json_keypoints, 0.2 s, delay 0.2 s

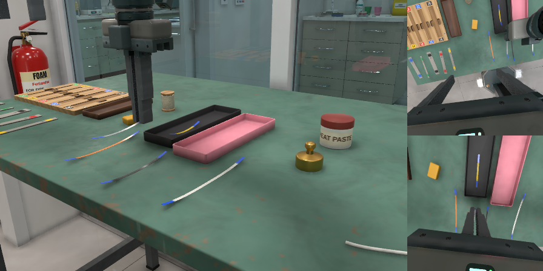R 577 160 70, 0 0 -100, 2 -100 0, 7. L 467 341 250, 0 0 -100, 0 -100 0, 128. Camera 157 -372 272, 69 63 -34, 67 -74 -2
{"right": {"points": [577.6, 160.2, 189.8, 576.9, 173.1, 69.8, 577.5, 146.6, 69.9]}, "left": {"points": [466.7, 340.7, 369.7, 466.6, 266.5, 249.8, 466.5, 414.5, 249.6]}}

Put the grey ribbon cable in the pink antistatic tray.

{"right": {"points": [623.0, 136.0, 191.5, 623.1, 149.8, 71.5, 624.0, 121.8, 71.6]}, "left": {"points": [466.6, 340.5, 369.7, 466.6, 266.4, 249.8, 466.5, 414.4, 249.7]}}
